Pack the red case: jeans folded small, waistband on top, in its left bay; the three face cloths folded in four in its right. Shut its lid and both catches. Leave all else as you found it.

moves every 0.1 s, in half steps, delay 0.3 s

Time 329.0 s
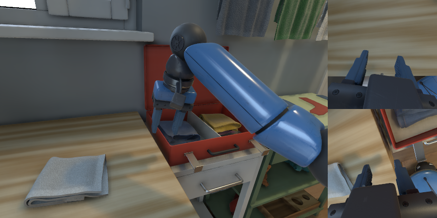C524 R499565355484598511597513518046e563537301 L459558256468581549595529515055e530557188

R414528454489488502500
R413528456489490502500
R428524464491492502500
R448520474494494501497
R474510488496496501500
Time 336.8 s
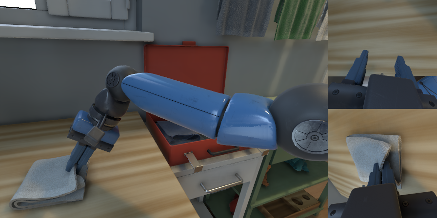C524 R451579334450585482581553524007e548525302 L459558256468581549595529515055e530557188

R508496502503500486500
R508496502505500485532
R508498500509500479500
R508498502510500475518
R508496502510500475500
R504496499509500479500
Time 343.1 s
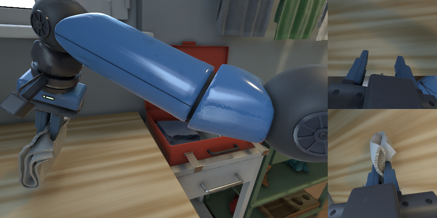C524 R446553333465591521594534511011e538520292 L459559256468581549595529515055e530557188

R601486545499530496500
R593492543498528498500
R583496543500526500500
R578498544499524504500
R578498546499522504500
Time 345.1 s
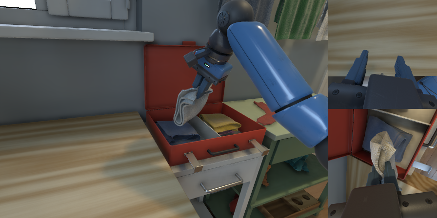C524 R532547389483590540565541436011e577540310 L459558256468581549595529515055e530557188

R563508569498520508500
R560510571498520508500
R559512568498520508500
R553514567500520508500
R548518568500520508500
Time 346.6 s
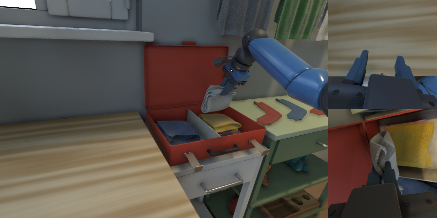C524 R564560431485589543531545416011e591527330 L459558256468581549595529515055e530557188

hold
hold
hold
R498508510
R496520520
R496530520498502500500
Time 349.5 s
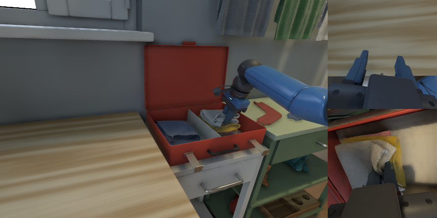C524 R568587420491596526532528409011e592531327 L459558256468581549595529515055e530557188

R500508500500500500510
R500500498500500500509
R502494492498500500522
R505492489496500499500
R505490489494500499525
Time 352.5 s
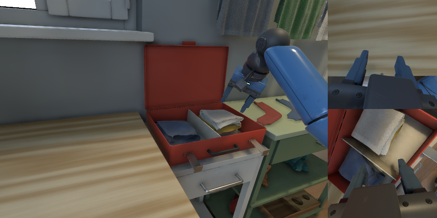C524 R562559397489590542588528462061e592545306 L459558256468581549595529515055e530557188

hold
R496482501503504507496
R491464502506510511493
R486448507508518518500
R479438514509522523489
R475434521511522523500
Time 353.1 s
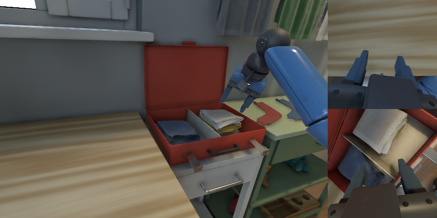C524 R562557397487589544587531462061e592546306 L459558256468581549595529515055e530557188

R474434527511522523496
R475436531511522525500
R474436533511522525497
R473438537511522525500
R471438541511522525496
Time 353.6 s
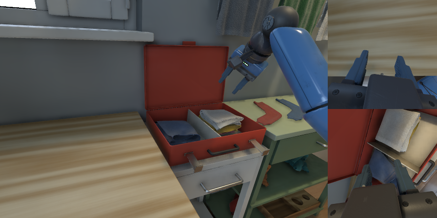C524 R555540402480581556569552450046e589542312 L459558256468581549595529515055e530557188

R469438548511520525500
R467440558510520527497
R465442568510520527500
R463444574510518527500
R467454564509514523500
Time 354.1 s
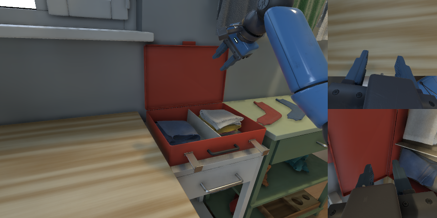C524 R548523414475569568543571444036e584535320 L459558256468581549595529515055e530557188

R475466548507512516500
R486480526504506509500
hold
hold
hold
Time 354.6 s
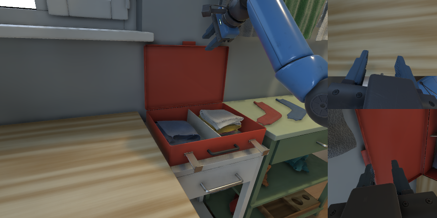C524 R539511431473558577520581445036e580526328 L459558256468581549595529515055e530557188

hold
R500500500
R500500500503498497500
R500498502508496492500
R498498502515492487505
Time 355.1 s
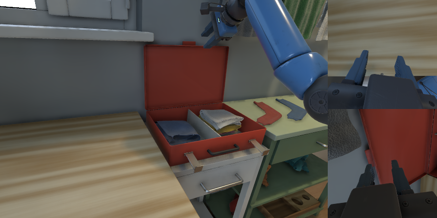C524 R539511431472557577519582446036e580526328 L459558256468581549595529515055e530557188

R497498503521488480500
R495498505522486476509
R495498505522486476500
R495498505524486477504
R495500505524486477500
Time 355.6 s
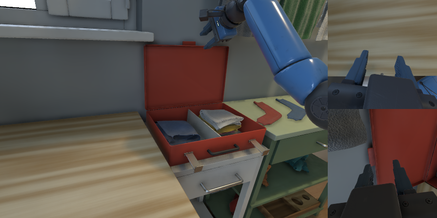C524 R539511432473551582534584458045e580528326 L459558256468581549595529515055e530557188

R495500505524486477504
R495498505524486477500
R494498507524486477504
R494498507524484477500
R494500507522486476503
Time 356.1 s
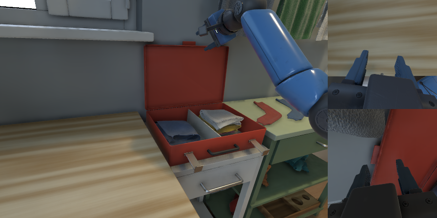C524 R537511434472538588559579485053e581533321 L459558256468581549595529515055e530557188

R494500507522488476500
R494500507522490474500
R496500507522492474500
R494500507523494472504
R494500509521496472500
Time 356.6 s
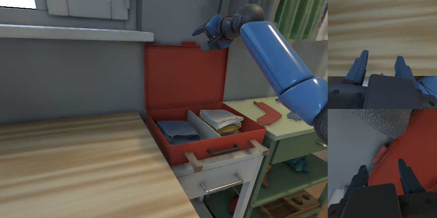C524 R536510436468526591577564508060e582535319 L459558256468581549595529515055e530557188

R494502511521496472500
R494500511523494472500
R494502511521494472504
R495500511521494472500
R494500511523494472500
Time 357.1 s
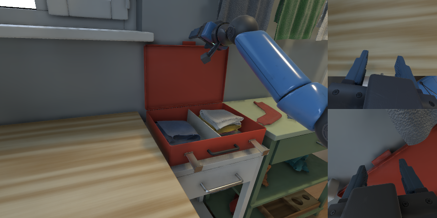C524 R534511438469515594590537524064e582536318 L459558256468581549595529515055e530557188

R494502511523496472500
R494502511518496475503
R494500509515496481500
R499500506511498488500
R500500502
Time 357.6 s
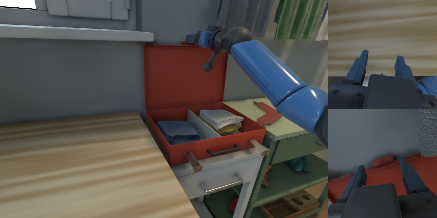C524 R532511441468506594594510532071e582536318 L459558256468581549595529515055e530557188

R500500500500500498500
hold
hold
R497498505498500500500
R493498513494500499495
R490498518491500496500
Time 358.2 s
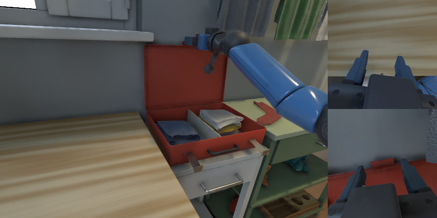C524 R532511442467503594594500533071e582536318 L459558256468581549595529515055e530557188

R489500524491500496493
R490502526492500498500
R492502525494500499500
R493502521
R495502515
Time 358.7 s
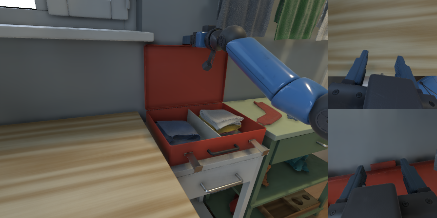C524 R529511447467510594594500533064e580530324 L459558256468581549595529515055e530557188

R496502507
hold
hold
hold
R499498504500500500497
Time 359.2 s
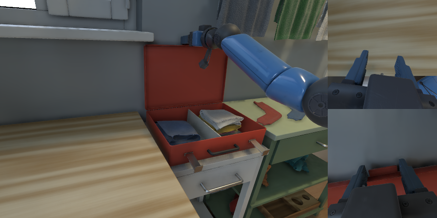C524 R528512452467512594594500533064e579527326 L459558256468581549595529515055e530557188

R498500508
R499500506
hold
hold
hold
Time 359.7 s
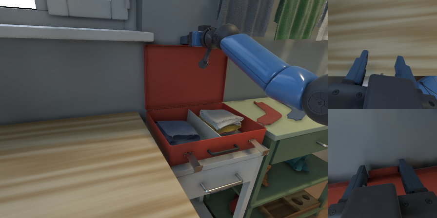C524 R527512453467512594594500533064e578526327 L459558256468581549595529515055e530557188

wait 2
R500500502
R497500505500500500460
R499498504500500500460
R500498500500500500460
hold
R500500500500500500490
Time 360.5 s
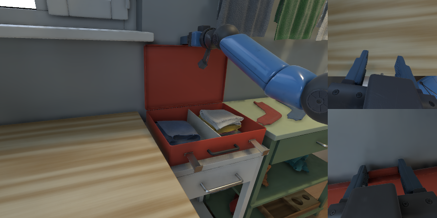C524 R527512453467512594594500533061e578525328 L459558256468581549595529515055e530557188

R500500500500500500490
R500500500500500500490
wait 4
R500500498498500500510
R500500498498500500507
R500500500500500500500
hold
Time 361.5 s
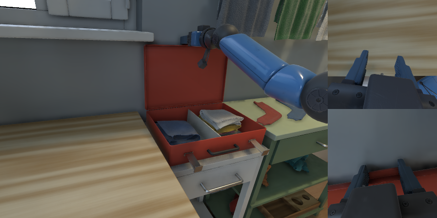C524 R527512453467512594594500534059e578525328 L459558256468581549595529515055e530557188

R500498502
R499498506
R498500508
hold
hold
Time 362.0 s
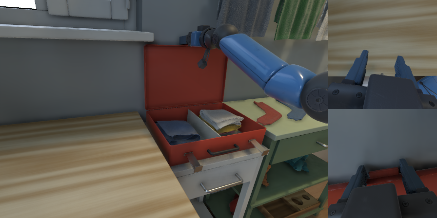C524 R527512454467512593594500534066e578525328 L459558256468581549595529515055e530557188

hold
R500498498500500500460
R500498500500500500460
R500500500500500500460
hold
R500500500500500500460
R500498500500500500490
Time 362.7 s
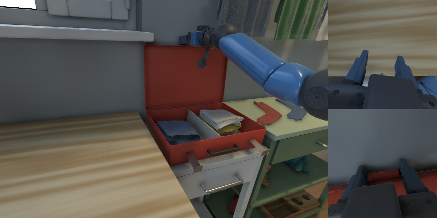C524 R527512455467512593594500534065e578524329 L459558256468581549595529515055e530557188

R500498500500500500490
R500498500500500500490
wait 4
R505498487
R510496472498500500500
R516496456
R520498447496500499500
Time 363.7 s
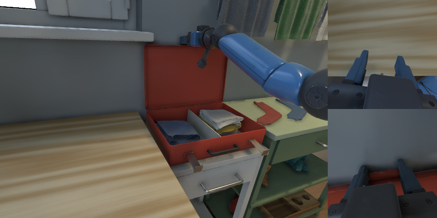C524 R527512454466512593594500534059e578525328 L459558256468581549595529515055e530557188

R520500445
R520504447496502499500
R520508447497502497500
R520510445495502497500
R518514445
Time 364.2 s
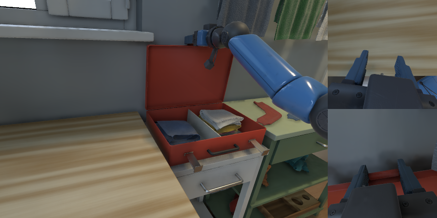C524 R532511442466513593594500535059e582535319 L459558256468581549595529515055e530557188

R518516447494502499500
R518520449
R515522450495502497500
R515526450
R515528450495500497500
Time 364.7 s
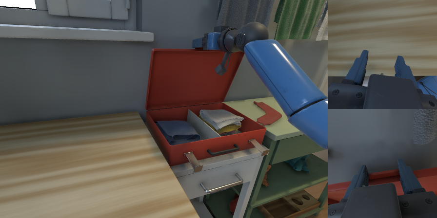C524 R537514427466516593594500534060e587544307 L459558256468581549595529515055e530557188

R515532452495500497500
R512532456
R508530463495502497500
R504526472
R499518485
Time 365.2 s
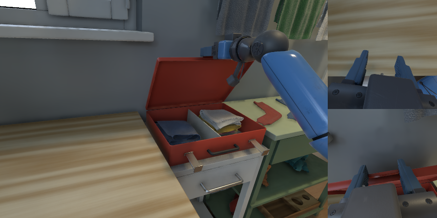C524 R542519414466518592594501534060e591549298 L459558256468581549595529515055e530557188

R497510497497500497500
R493506503
hold
R494506501
R500512490
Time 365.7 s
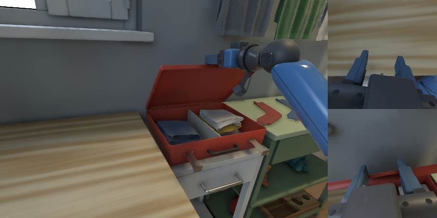C524 R544523408467519592594501534059e594552291 L459558256468581549595529515055e530557188

R509520477
R513530468495500497500
R514536462
R515540460495500495500
R515542460
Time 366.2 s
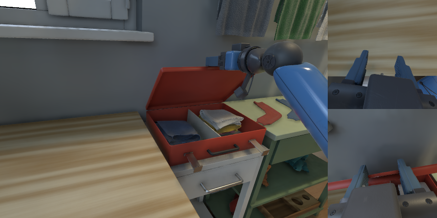C524 R546526404467520592594501534060e596554286 L459558256468581549595529515055e530557188

R514544464497502497500
R514546464497502497500
R514548466495502497500
R511548468
R511550470497502497500
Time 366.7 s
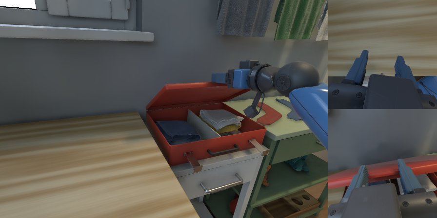C524 R549537394466523591594501534060e602556273 L459558256468581549595529515055e530557188

R510550472497502497500
R509542479497502497500
R507530485
R504518491
hold
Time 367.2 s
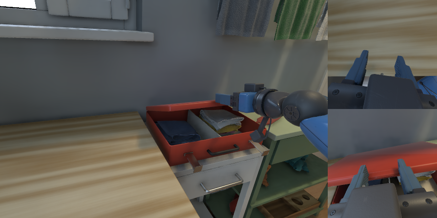C524 R552551386467525591594500535060e607557263 L459558256468581549595529515055e530557188

hold
hold
R503508497496502499500
R504520493
R506534489
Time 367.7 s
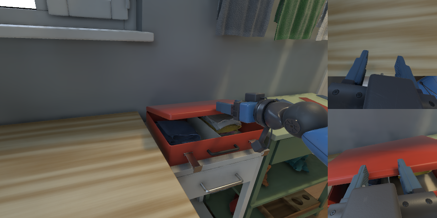C524 R553554384467526591594500534059e608557262 L459558256468581549595529515055e530557188

R507542487497500497500
R507546485
R507546487497502497500
R506548489497502497500
R506546489497502497500
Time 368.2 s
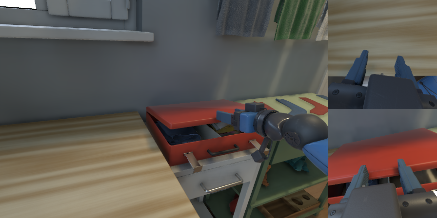C524 R554564382467528590594501534060e610557258 L459558256468581549595529515055e530557188

R504538491497502497500
R504530493
R503516495497502497500
hold
hold
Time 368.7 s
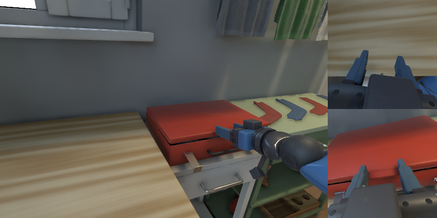C524 R554575380467529590594501534060e611556256 L459558256468581549595529515055e530557188

R503502497497502497512
R502502498
hold
hold
hold
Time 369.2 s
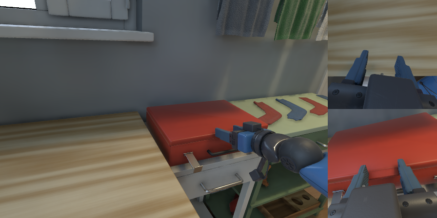C524 R554575380467530590594501534059e611556256 L459558256468581549595529515055e530557188

hold
hold
hold
B497502500
B487507500
B475515500
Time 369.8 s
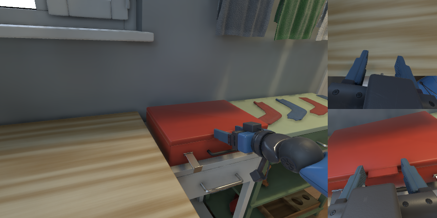C524 R555575380468531590594500534071e611556256 L459558256468581549595529515055e530557188

B465521500
B462523500
B465520500
B475514500
B489506500
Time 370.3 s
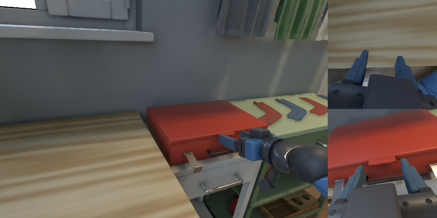C524 R559576367468531590594500533071e616556241 L463559243468581549595529515055e535557172

hold
hold
hold
hold
hold
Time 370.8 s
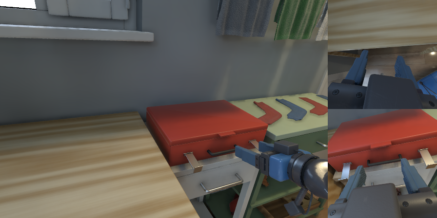C524 R563575357468531590594500533071e619556234 L467558233468581549595529515055e538557165

hold
hold
hold
hold
R521502505500500500497
